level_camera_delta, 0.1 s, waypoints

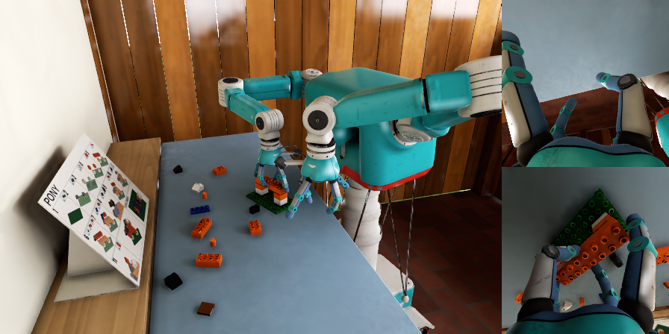R 36 578 1091, -1 100 -1, -78 -1 -62, 25, tips 0 -19 122, 75 0 122, 0 20 122, -76 0 121. L 133 449 726, 0 100 0, -63 0 78, 46, tips 0 30 123, 96 0 109, 0 -29 123, -96 0 109. Base. Camera 651, -2 43 90, 100 5 0

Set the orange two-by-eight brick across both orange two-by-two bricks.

R501512500500501500485t500523486i500500500m500468478r499500500 L500500500501500501501i499500501m500501500r500500500 B500500501
